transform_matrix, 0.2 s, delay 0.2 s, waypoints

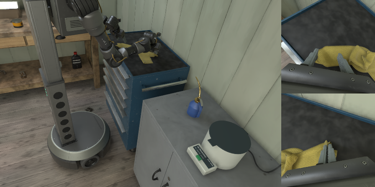R 640 -141 619, 56 24 -79, 48 -87 8, 3. L 464 99 647, 52 25 -82, 44 -90 1, 62. Base. Camera -245 -1199 1343, 46 61 -64, 84 -53 9
right matrix: 0.671 0.485 0.561 0.640 0.429 -0.871 0.240 -0.141 0.605 0.079 -0.792 0.619; gripper: 0.003
left matrix: 0.732 0.445 0.516 0.464 0.367 -0.896 0.251 0.099 0.574 0.006 -0.819 0.647; gripper: 0.062
base: 0.000 0.000 0.000

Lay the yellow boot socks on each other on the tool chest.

right matrix: 0.671 0.485 0.560 0.640 0.428 -0.871 0.241 -0.141 0.605 0.078 -0.792 0.619; gripper: 0.000
left matrix: 0.732 0.443 0.518 0.464 0.364 -0.897 0.251 0.098 0.576 0.005 -0.818 0.630
base: 0.001 0.000 0.000
